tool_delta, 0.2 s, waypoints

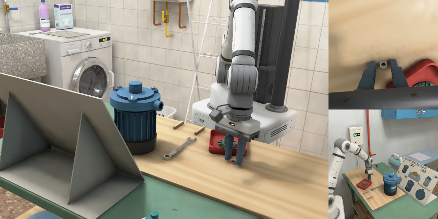R 204 463 872, 0 100 0, -69 0 73, 26. Base. Camera 493, 1 35 94, 100 -3 0

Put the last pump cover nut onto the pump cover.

R500500504500500500474 B500500500
